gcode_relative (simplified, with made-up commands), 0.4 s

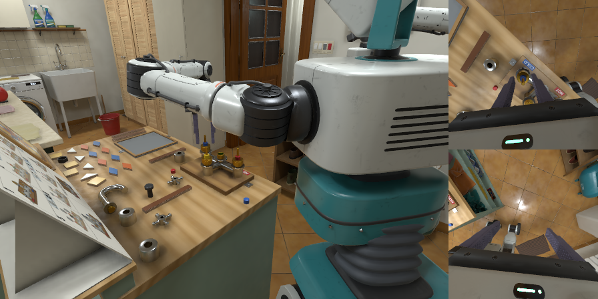R 384 -216 260, 0 0 -100, 0 -100 0, 128. L 525 302 105, 0 0 -100, -12 -99 0, 46. Base. Camera -369 388 481, 89 -16 -42, -18 -98 -2

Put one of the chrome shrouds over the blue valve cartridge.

T2 G91 G1 X23.5 Y42.8 Z53.6 A-0.2 B-0.3 C6.6 S62.3
